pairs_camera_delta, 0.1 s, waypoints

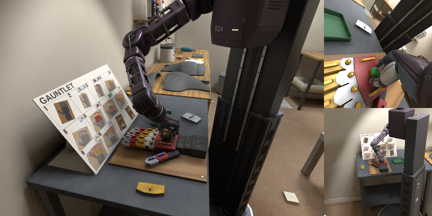R 26 109 681, -1 89 46, 90 -19 38, 22, tips 12 15 104, 13 63 105, 6 37 62, -9 34 55, -18 33 50. Base. Camera 478, 2 -88 -47

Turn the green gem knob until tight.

position x=-3 y=-1 z=-1 rotation rx=+1.2 ry=-47.6 rz=-25.0 grip=+1 thumb thumb_x=+0 thumb_y=+0 thumb_z=+0 index index_x=-1 index_y=+1 index_z=+0 middle middle_x=+0 middle_y=+0 middle_z=+0 ring ring_x=+0 ring_y=+0 ring_z=+0 little little_x=+0 little_y=+0 little_z=+0 | base forward=+0 left=+0 turn_left=+0.0
